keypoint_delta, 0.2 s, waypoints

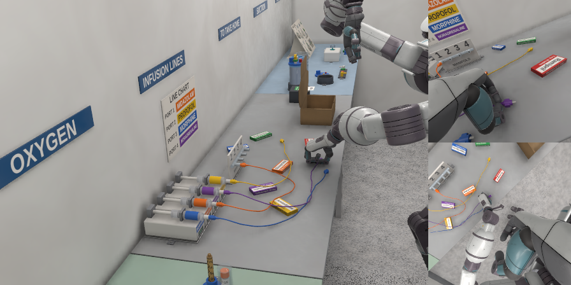R 506 419 1807, -3 50 -87, 14 86 49, 16, tips 24 33 133, 26 83 135, 9 55 93. L 387 908 1902, 7 97 22, 96 0 -29, 0, tips 24 -46 133, 28 -66 136, 9 -54 88. Base. Camera 907, -3 38 93, 100 7 0

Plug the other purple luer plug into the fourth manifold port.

R500500500500504502499496498t500500500i500500500m500500500 L500501500t501497499i501504498m500500497 B500500500
